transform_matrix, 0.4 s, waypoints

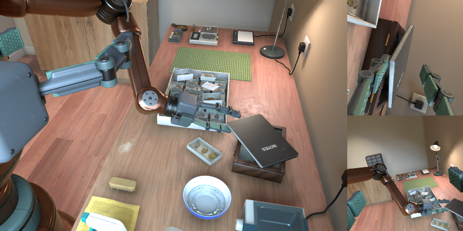R 484 -169 1227, 19 98 -7, 98 -19 8, 138. L 769 221 779, 96 4 -29, 29 -6 95, 59. Camera 624 -491 1379, -4 77 -64, 100 5 1
right matrix: -0.062 0.979 0.192 0.484 0.083 -0.186 0.979 -0.169 0.995 0.077 -0.070 1.227; gripper: 0.138
left matrix: -0.022 0.293 0.956 0.769 0.997 -0.062 0.042 0.221 0.072 0.954 -0.291 0.779; gripper: 0.059

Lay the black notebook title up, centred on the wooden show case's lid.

right matrix: -0.062 0.979 0.192 0.484 0.083 -0.186 0.979 -0.169 0.995 0.077 -0.069 1.227
left matrix: -0.022 0.293 0.956 0.756 0.997 -0.065 0.043 0.220 0.075 0.954 -0.291 0.758; gripper: 0.070
